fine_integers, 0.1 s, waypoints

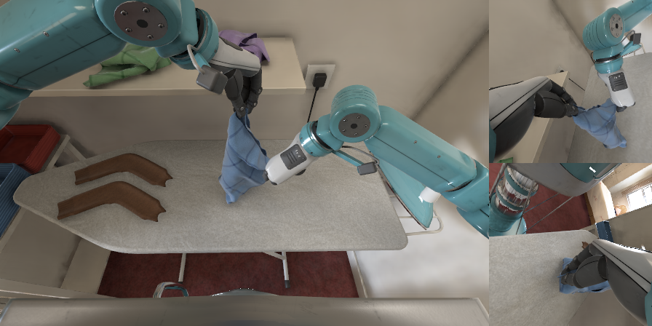R 378 -81 1027, 36 0 -93, -42 89 -17, 0, tips 14 39 125, 21 49 125, 5 49 127. L 409 10 1196, 0 0 -100, -74 67 0, 0, tips 18 -51 124, 21 -65 125, 4 -54 125. Base. Head 0 54. Camera 110 0 1456, 58 0 -81, 0 -100 0
37810,-8071,102655,-6442,27038,-1253,0,1440,3929,12538,2103,4937,12535,533,4892,12673,40929,953,119588,-12716,28692,61,0,1777,-5075,12351,2077,-6465,12475,415,-5361,12482,0,0,0,-10,9497

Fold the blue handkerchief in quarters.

36071,-11160,106190,-7084,27503,-1102,0,1881,7387,10843,1862,2945,11529,489,3553,11905,39916,2788,117604,-8755,30131,-37,0,1936,-7799,10864,2000,-4755,11841,516,-4411,11958,-13,2,-1,82,9454
